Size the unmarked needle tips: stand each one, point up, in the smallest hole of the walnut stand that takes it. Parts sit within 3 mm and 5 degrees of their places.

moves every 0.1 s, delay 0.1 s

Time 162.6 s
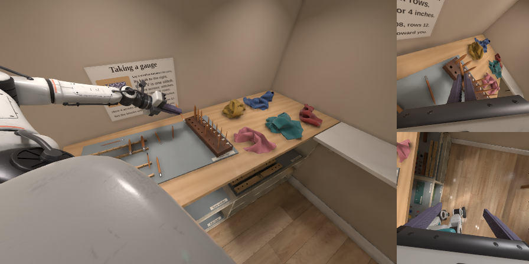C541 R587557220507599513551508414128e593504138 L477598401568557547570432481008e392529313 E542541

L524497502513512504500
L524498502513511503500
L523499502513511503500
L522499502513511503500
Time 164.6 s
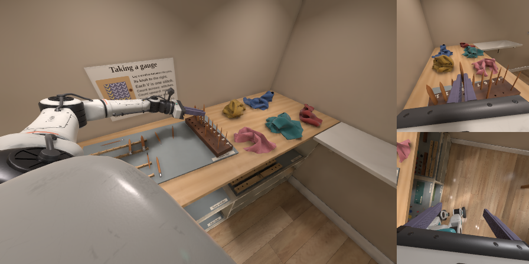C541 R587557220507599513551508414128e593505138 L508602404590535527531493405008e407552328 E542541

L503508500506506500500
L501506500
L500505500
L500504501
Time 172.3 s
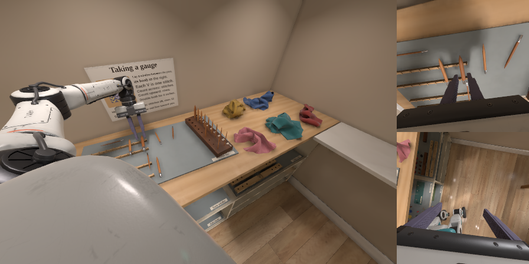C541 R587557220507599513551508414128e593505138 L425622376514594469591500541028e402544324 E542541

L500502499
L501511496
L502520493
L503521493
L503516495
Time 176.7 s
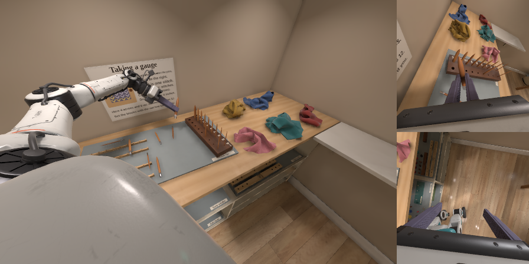C541 R587557220507599513551508414128e593505138 L472600409572568513555455430014e406546327 E542541

L519502515517503497500
L517502514517502497500
L516503513517501496500
L515505512517500496500
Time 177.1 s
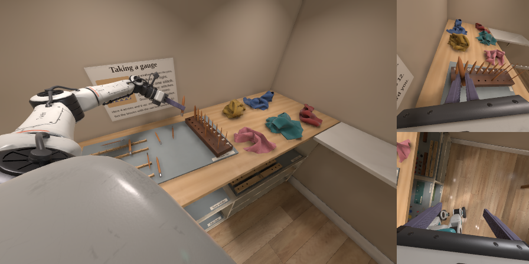C541 R587557220507599513551508414128e593505138 L479601415575561524550470419014e406548328 E542541

L513506511517499496500
L511507509517498495500
L509508507516497494500
L507510506515497494500
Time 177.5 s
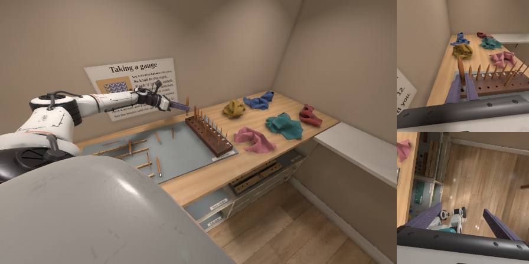C541 R587557220507599513551508414128e593505138 L486604420579546541550491414014e405551326 E542541

L505512505512497495500e501513497
L502511503507498497500
L500508501503499499500
L500506500
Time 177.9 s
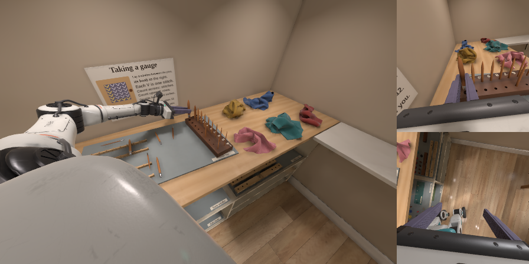C541 R587557220507599513551508414128e593505138 L487609422580534550553500415014e405556325 E542541

L501504500
hold
L500500500
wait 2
L500505500
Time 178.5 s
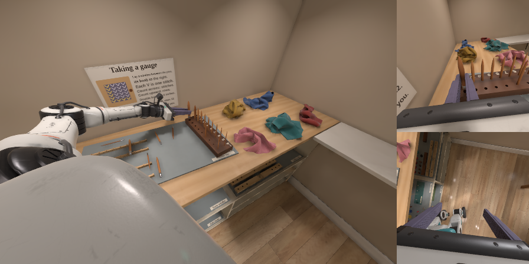C541 R587557220507599513551508414128e593505138 L487610422580534550553500415014e406557325 E542541

L501510500
L501510500
L500507500
L500506499
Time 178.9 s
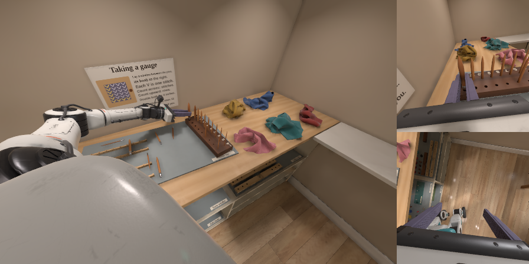C541 R587557220507599513551508414128e593505138 L488613422580534550553500415014e407560325 E542541

L500507499
L500505500
hold
hold
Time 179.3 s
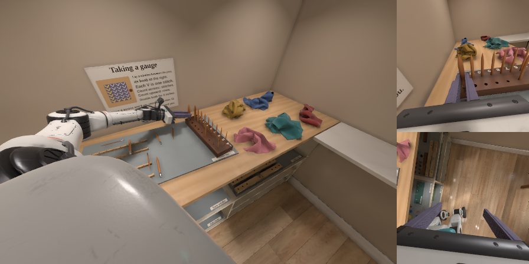C541 R587557220507599513551508414128e593505138 L487616422580534550553500415014e408561325 E542541

L500506500
L500513500
L500513500
L500508500500500500511
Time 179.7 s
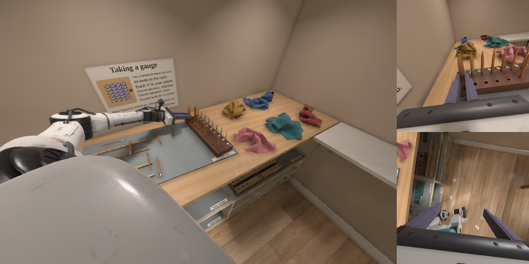C541 R587557220507599513551508414128e593505138 L487619422580534550553500415014e409563325 E542541

hold
hold
hold
hold
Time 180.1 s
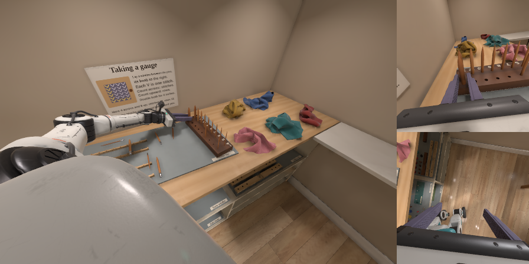C541 R587557220507599513551508414128e593505138 L487621422580534550553500415025e409565325 E542541

hold
L495498497
L489496493
L484493490
L483492489
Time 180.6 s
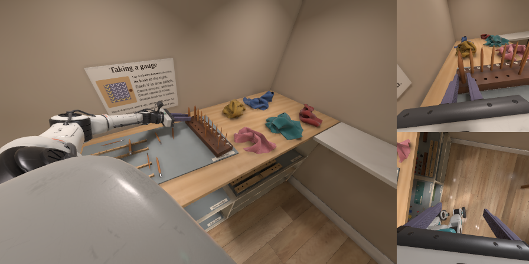C541 R587557220507599513551508414128e593505138 L485620420579534550553500415025e407563324 E542541

L488493492498501502500
L493495495495502504500
L494494495492504507500
L491494494489505510500
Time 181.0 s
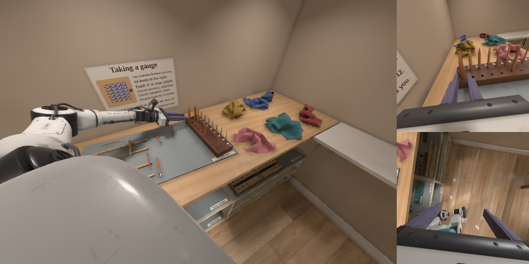C541 R587557220507599513551508414128e593505138 L480617417579538548552499415025e402556323 E542541

L487493492487504510500
L484494490486503510500
L483496489485502509500
L481496489484500507500
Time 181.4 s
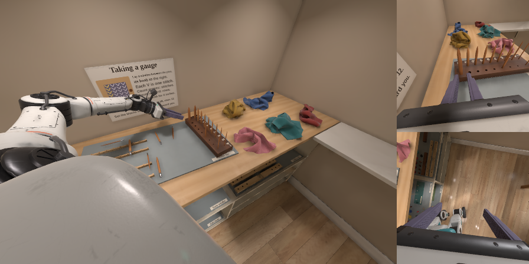C541 R587557220507599513551508414128e593505138 L475614413575557534548490413025e402548324 E542541

L479497488483498506500
L479496486483497506500
L478497485484495505500
L476497484485493504500
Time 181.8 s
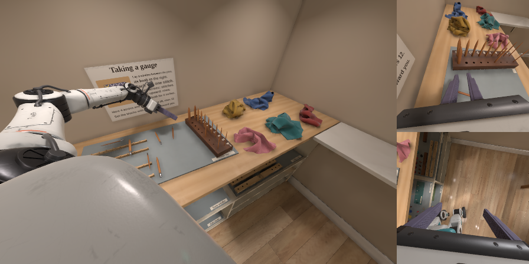C541 R587557220507599513551508414128e593505138 L466612408568571520551474418025e402546324 E542541

L475498484485492504500
L475498483486492504500
L475499483487490504500
L474500483487489504500
